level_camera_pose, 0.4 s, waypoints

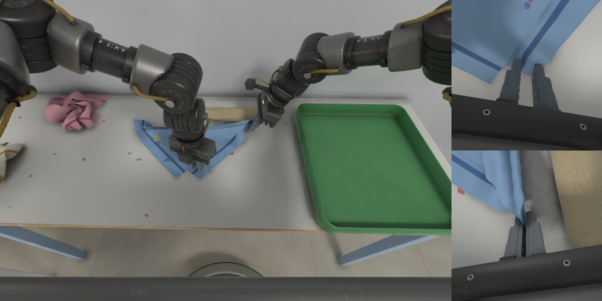R 85 538 473, -42 91 1, 2 0 100, 2. L -83 537 323, 1 100 0, 91 -1 -42, 16. Base. Head 0 55. Camera 568, 0 82 57, 100 0 0
R521635368458591501502500600002 L479634331501600500591499458016 B500500500 E500500

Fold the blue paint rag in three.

R521635368458591501502500600003 L480634331500600500599500487020
